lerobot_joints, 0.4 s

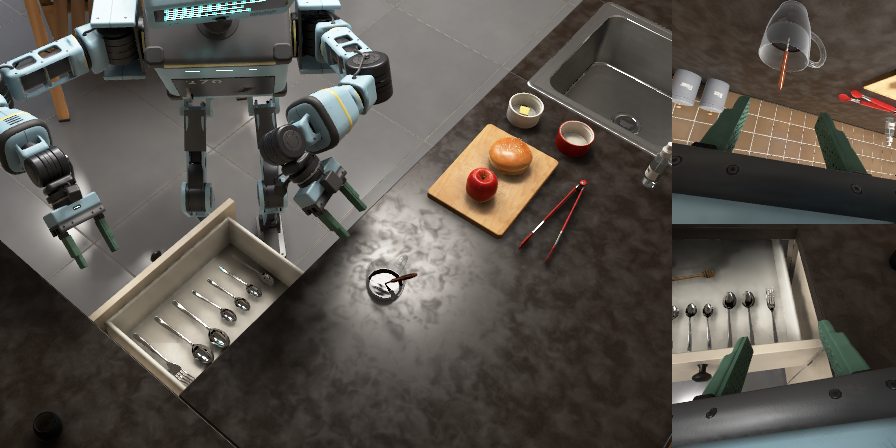R joints 127 61 -85 101 -97 44 -9, 663 -269 248, 67 42 -61, 68 -68 28, 70. L joints 149 18 -100 66 -118 105 -86, 697 260 376, 42 64 -65, -84 54 -1, 70. Torso joints 286. Camera 1590 80 1616, -58 10 -81, 10 99 5
{"right_j1.pos": 126.7, "right_j2.pos": 61.4, "right_j3.pos": -85.4, "right_j4.pos": 101.0, "right_j5.pos": -96.5, "right_j6.pos": 44.0, "right_j7.pos": -9.3, "right_grip.pos": 63, "left_j1.pos": 148.9, "left_j2.pos": 18.2, "left_j3.pos": -100.4, "left_j4.pos": 65.6, "left_j5.pos": -118.0, "left_j6.pos": 105.1, "left_j7.pos": -86.1, "left_grip.pos": 63, "t1.pos": 286.4}

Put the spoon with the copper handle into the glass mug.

{"right_j1.pos": 126.7, "right_j2.pos": 61.4, "right_j3.pos": -85.4, "right_j4.pos": 101.0, "right_j5.pos": -96.5, "right_j6.pos": 44.0, "right_j7.pos": -9.3, "right_grip.pos": 63, "left_j1.pos": 149.6, "left_j2.pos": 17.4, "left_j3.pos": -99.4, "left_j4.pos": 64.0, "left_j5.pos": -116.5, "left_j6.pos": 105.9, "left_j7.pos": -87.3, "left_grip.pos": 63, "t1.pos": 286.4}
